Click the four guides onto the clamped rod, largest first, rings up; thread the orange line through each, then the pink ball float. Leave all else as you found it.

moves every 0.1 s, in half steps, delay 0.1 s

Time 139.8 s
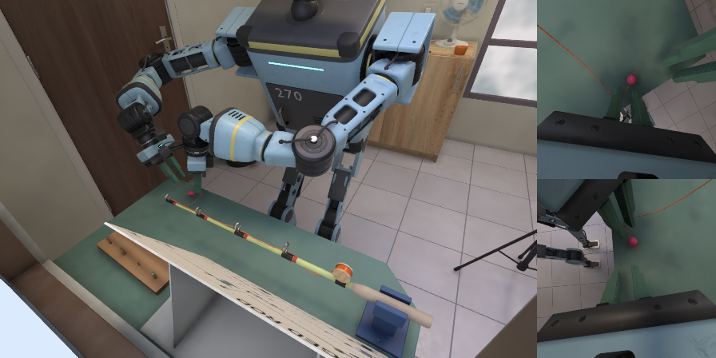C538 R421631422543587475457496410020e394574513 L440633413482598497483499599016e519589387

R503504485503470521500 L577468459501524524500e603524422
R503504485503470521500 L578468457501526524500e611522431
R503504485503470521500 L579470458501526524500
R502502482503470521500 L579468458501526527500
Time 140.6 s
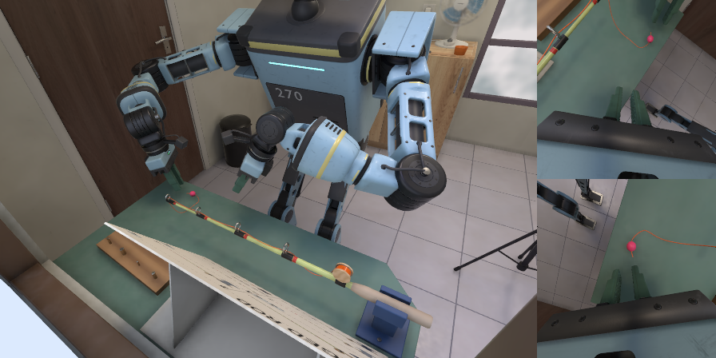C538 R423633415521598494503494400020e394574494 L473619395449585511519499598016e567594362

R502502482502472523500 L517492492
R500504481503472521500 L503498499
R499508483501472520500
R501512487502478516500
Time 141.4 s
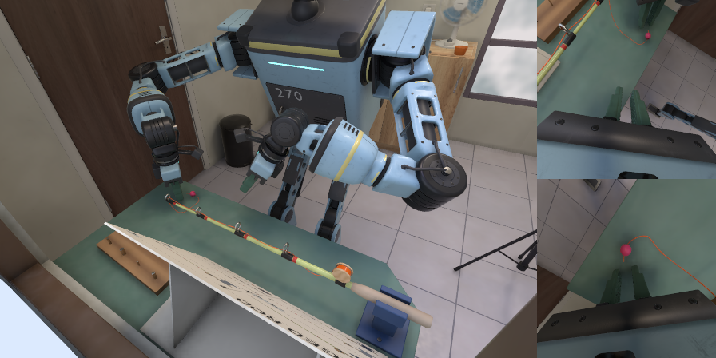C538 R423638410500600499533500406020e397574482 L476618393446583512523500597016e576594361

R500508500
hold
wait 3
L499502497
L499502497502500501500
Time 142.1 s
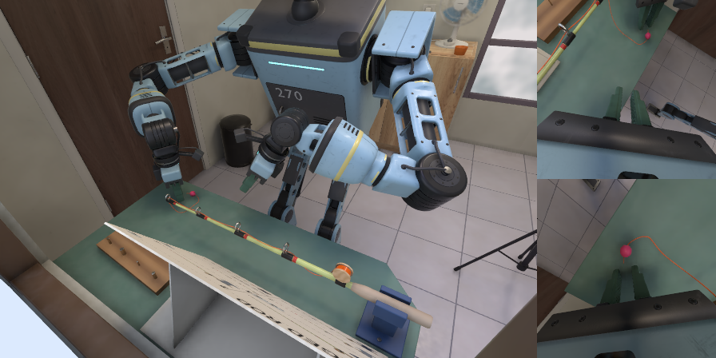C538 R423638410500600499533499406020e397575482 L477618393446583512523500597016e576594361

hold
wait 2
R502500501500502500500
R503492502500506500500
R508490503500514500500
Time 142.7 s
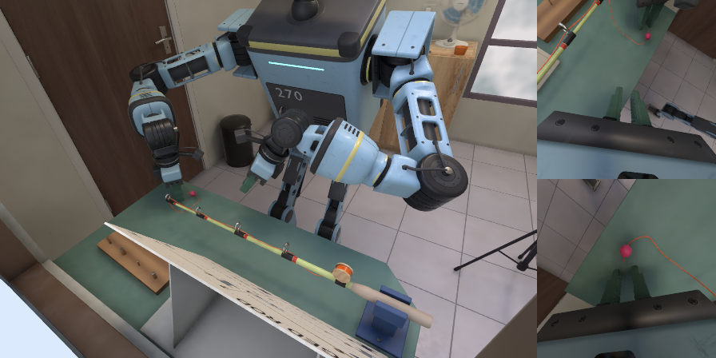C538 R423638410500600499533499406020e397575482 L477618393445583513523500597016e576594361

R511494505500524500500 L500498500
R516500505500530500500
R514500504500532500500
R514502504500528500500
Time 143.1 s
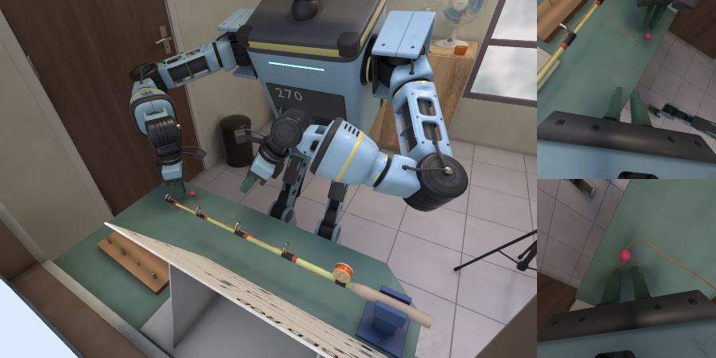C538 R425637411500600499518499402020e397575482 L476618393445583513523500597016e576594361

R512506503502524501500
R508512503502514501500
R502514501
R500510500
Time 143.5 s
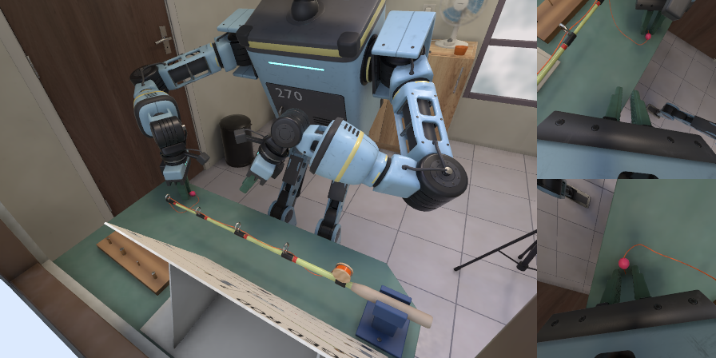C538 R428638411499600500501500400020e397576481 L476618393445583513523500597016e576594361

R499510502501500498500
hold
hold
R499510502502500501480
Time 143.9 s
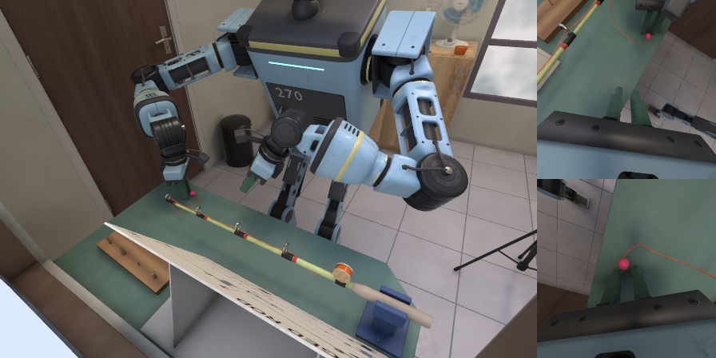C538 R428639411500600499500499400020e397576482 L477618393445583513523500597016e576594361

hold
hold
R501510506
hold
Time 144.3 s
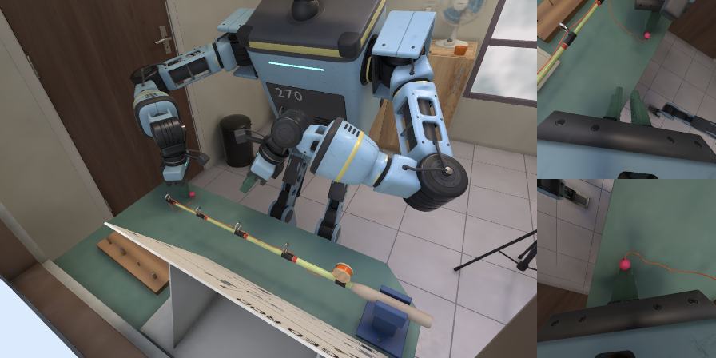C538 R428639411500600499500499400000e397576481 L477618393445583513523500597016e576594361

hold
R499500502
R494484501
R491466503
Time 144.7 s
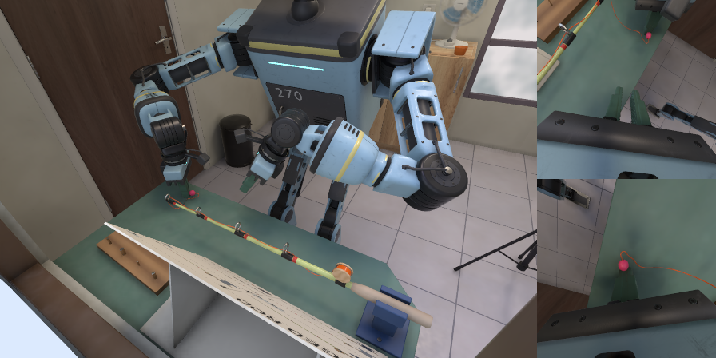C538 R428638412500600500500500400000e397576482 L476618393445583513523500597016e576594361

R491456503498500499500
R492456505
R491456503
R482470505
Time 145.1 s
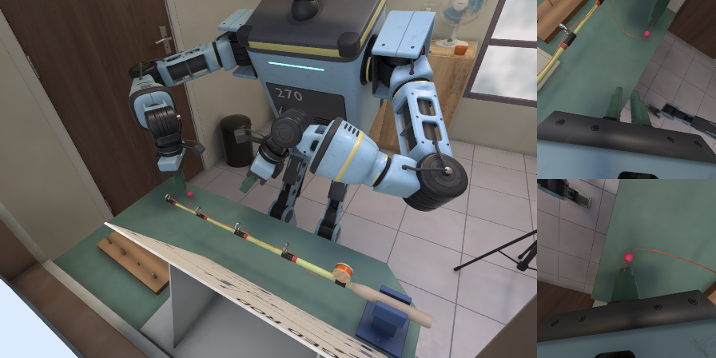C538 R426630412500600499500499400000e396573483 L476618393445583513523500597016e576594361

R474492511
R467512514
R468528513
R471536512
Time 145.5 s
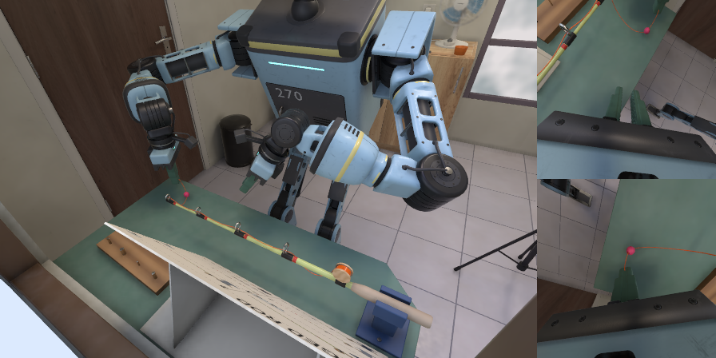C538 R421627415500600499500499400000e395571487 L476618393445583513523500597016e576594361

R474536511
R477532509
R487532506499500502500e499504509
R492524505499500502518
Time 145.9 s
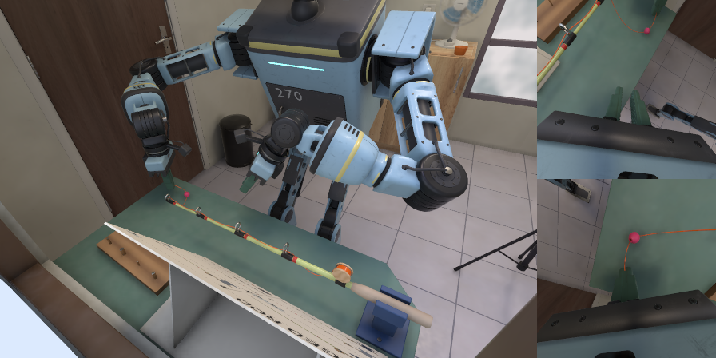C538 R415634417500600499500499400000e394574491 L476618393445583513523500597016e576594361

hold
R497502501
hold
R500488500
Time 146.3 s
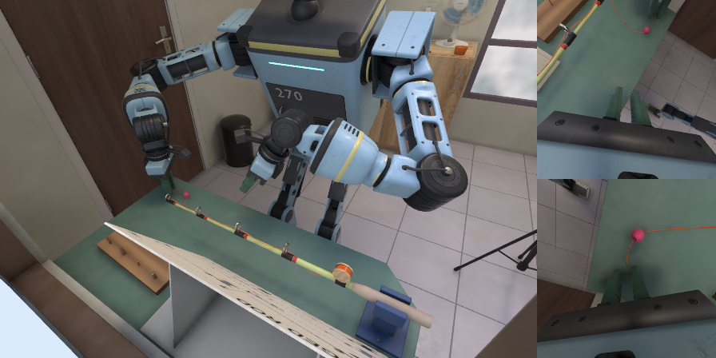C538 R414638417499600499500499400018e394574491 L476618393445583513523500597016e576594361

R502468501501502498500
R501456503499508494500
R502458508496518488500
R501468513494524484500
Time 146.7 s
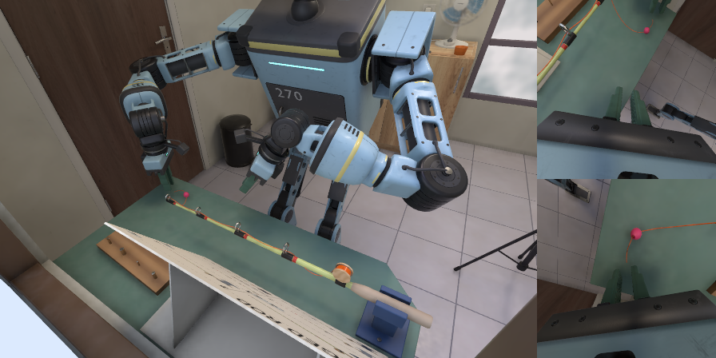C538 R414632418501600498498498400018e394572492 L476618393445583513523500597016e576594361

R501476513493528481500
R503482514491528480500
R503482514491528480500
R502482516494528480500
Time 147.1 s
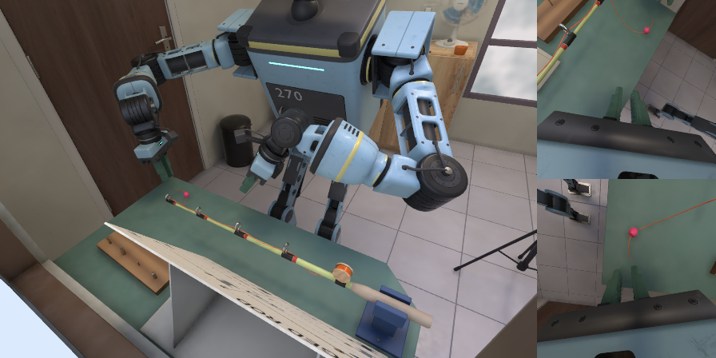C538 R414626420513599491478495403018e393570500 L476618393445583513523500597016e576594361

R500482514494528480500
R501482513491528480500
R501482513491528480500
R501482513494530480500
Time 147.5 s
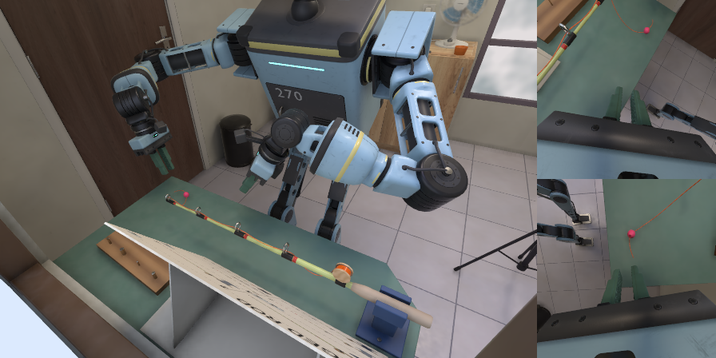C538 R415622423525595482457494410018e393569510 L476618393445583513523500597016e576594361

R499482513494530480500
R500482512493528481500
R500482512492526483500
R501488510494518487500
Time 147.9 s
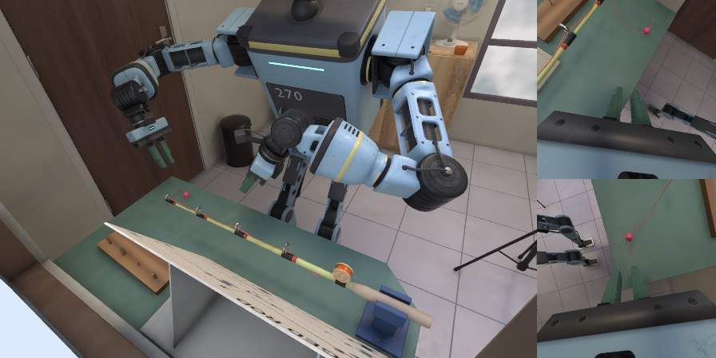C538 R414618426534589471438498422018e393568519 L476618393445583513523500597016e576594361

R500494504497508493500
hold
hold
hold
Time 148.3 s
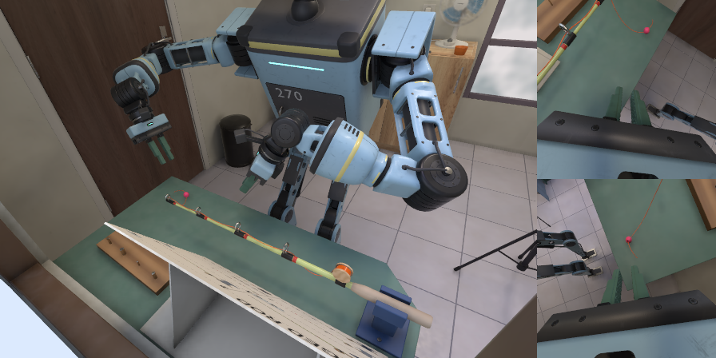C538 R414617427536586465431499427018e394567523 L476618393445583513523500597016e576594361

hold
hold
hold
hold
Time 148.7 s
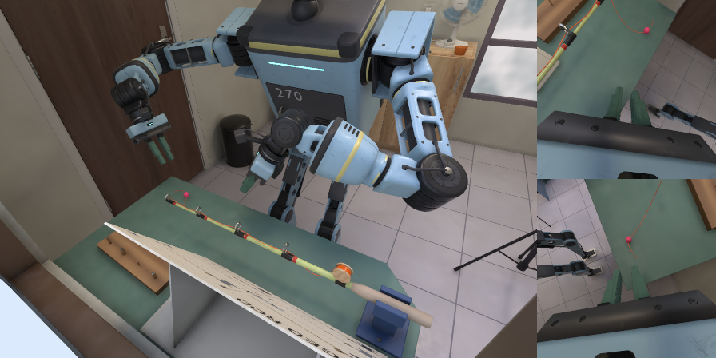C538 R414617427536586465432499427018e394567523 L476618393445583513523500597016e576594361

hold
hold
hold
hold
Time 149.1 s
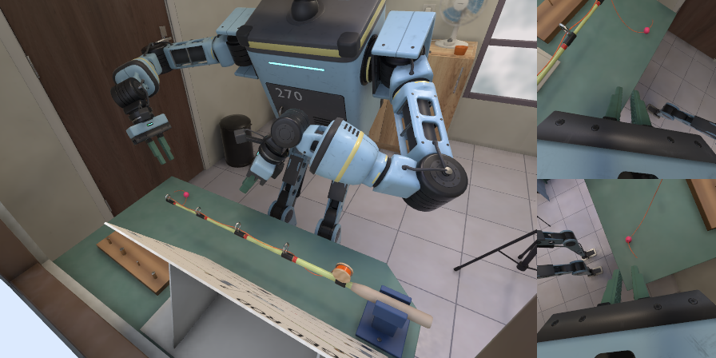C538 R414617427536587465432499427018e394567523 L476618393445583513523500597016e576594361

done
